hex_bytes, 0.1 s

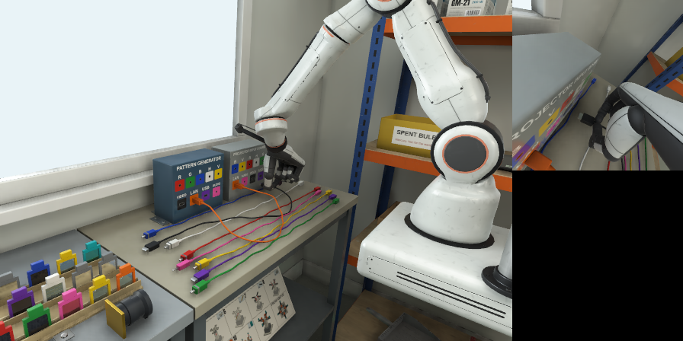R 81 397 1063, -10 99 8, 57 0 82, 0, tips 25 55 154, 27 76 156, 9 63 89, -15 59 80, -31 59 72. Base. Camera 427, 2 30 95, 100 -6 0

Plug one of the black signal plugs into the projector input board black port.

8097D97DA800825810FFF800800800800800800800800800800800800800800800800800800
